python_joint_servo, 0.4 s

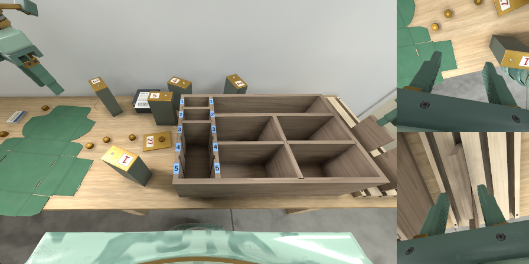R joints 81 74 -68 59 -133 114 -53, 451 -637 185, 1 2 -100, 0 -100 -2, 41. L joints 122 67 -96 101 150 -130 55, 453 377 328, 0 -1 -100, -47 -88 1, 58. Torso joints 310. Base. Head 0 54. Camera 149 0 549, 58 0 -81, 0 -100 0
right.servo_j([1.422, 1.297, -1.179, 1.038, -2.325, 1.985, -0.932])
right.gripper.move(0.041)
left.servo_j([2.133, 1.166, -1.673, 1.764, 2.620, -2.275, 0.958])
left.gripper.move(0.058)
torso.move(0.310)
base.move(0.000, 0.000, 0.000)
head.move(0.000, 0.951)

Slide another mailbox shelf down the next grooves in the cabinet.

right.servo_j([1.313, 1.292, -1.159, 1.033, -2.241, 1.857, -0.873])
